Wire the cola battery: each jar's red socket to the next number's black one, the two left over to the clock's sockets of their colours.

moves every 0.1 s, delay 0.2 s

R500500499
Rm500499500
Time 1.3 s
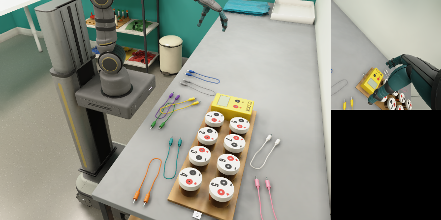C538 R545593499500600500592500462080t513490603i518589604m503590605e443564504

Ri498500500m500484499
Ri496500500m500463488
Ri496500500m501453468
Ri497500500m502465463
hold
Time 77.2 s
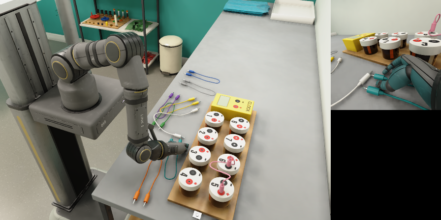C538 R513677422516563576598500479012t514521605i513556605m506537562e473577417

hold
Rt498503500i499499500
Rt498505500i499497500
hold
Rt498505500i499496500
Rt499505500i500496500
Rt498505500i500495500
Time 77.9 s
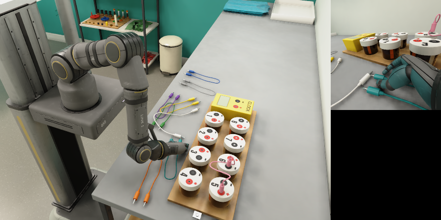C538 R513677423516563576598500479009t514525605i513555605m506537562e473577417

Rt498506500i500495500
Rt498506500i500494500
Rt498503499
Rt499507497i501493497
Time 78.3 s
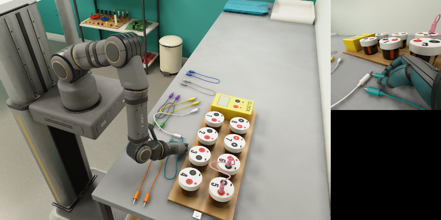C538 R514677423517563576598499479003t514529605i513553606m506537562e473577417

R499504501t499512495i501488495m500500497
Rt500516493i502484493
Rt500515494i502484494
Rm500500497
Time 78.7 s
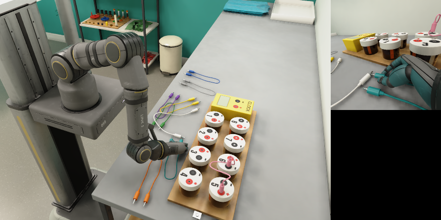C538 R513677423516563576598499479001t514531605i514552606m506537562e473577417

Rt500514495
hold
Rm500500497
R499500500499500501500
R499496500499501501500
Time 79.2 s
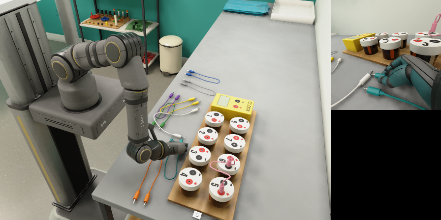C538 R514677423516563576598499479000t514532604i514551605m506537557e473577417

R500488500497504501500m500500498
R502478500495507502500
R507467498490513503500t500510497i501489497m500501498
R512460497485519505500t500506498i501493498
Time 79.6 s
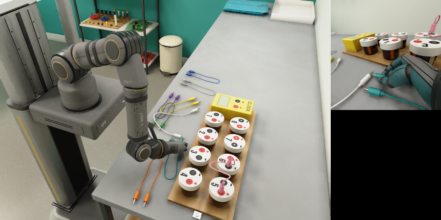C538 R513676423517564575597500477000t514531604i513551605m506537554e472576417

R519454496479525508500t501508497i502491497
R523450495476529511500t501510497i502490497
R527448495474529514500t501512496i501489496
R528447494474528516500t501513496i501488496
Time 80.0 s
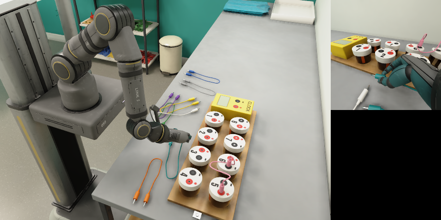C538 R518665421527576559591500459001t513531604i514551605m506538553e466562426

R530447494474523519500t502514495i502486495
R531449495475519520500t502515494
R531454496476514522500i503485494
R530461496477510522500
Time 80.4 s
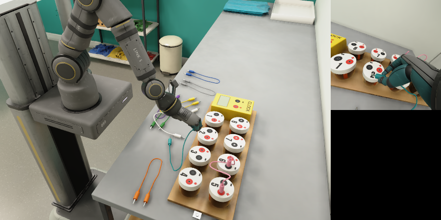C538 R527650418524593528576500435000t514531604i513551605m506538553e452547442

R529471496476505523500
R526481495476501523500t501512496i501488496
R524489495476496523500t501508498i500492498
R523496495476491522500t501506498i500494498
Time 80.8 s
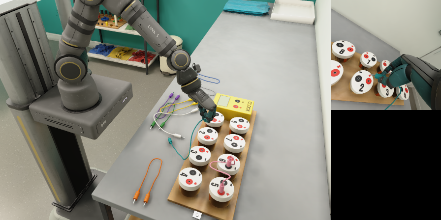C538 R535639416503600503569501427000t514532604i514550605m506538553e451546450

R525502495476486521500i501493498m500500501
R529507495476483519500
R534513492477481516500
R539518490478480514500t500508498i501492498
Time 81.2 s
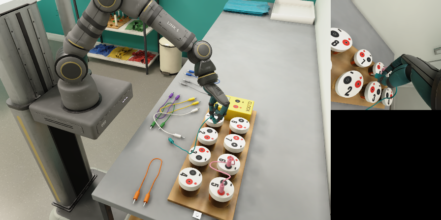C538 R541637414480596478575500434001t514531604i513551605m506538553e461552454

R540523489481480511500t500509497i501491497
R538526489484482509500t501510496i502489496
R530526491488485506500t500512496i502488496m500500499
R522524493491488504500t500513495i502487495
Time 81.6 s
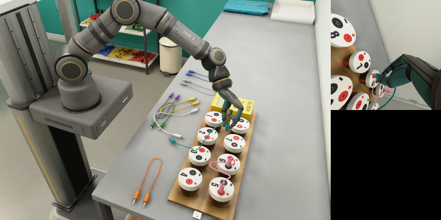C538 R552642410473584453587500451001t514531604i513551605m506538553e472563456

R513517495t501515495i502485495
Rt501510497i502490497
Rt500506498i501494498
Ri501493498m500500501
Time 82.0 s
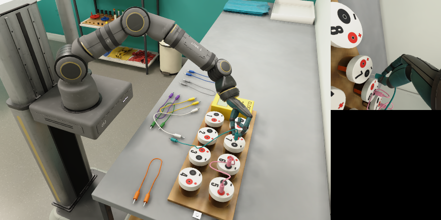C538 R559649407475578442592501461000t514532604i513551605m506538553e478573456

hold
hold
hold
hold
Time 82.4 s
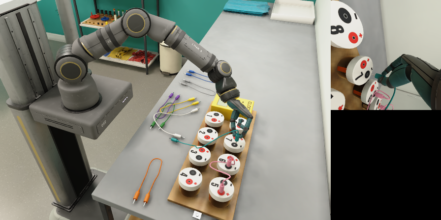C538 R560649407476578442593501462001t514531604i513551606m506538553e478573457

R499501501498500501500
R498503502497500503500
R498504502
R498505501
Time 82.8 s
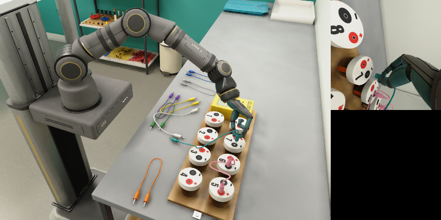C538 R560649407475577441593501462001t514531604i513551606m506538553e479573457

R499506500
R499507500
hold
hold
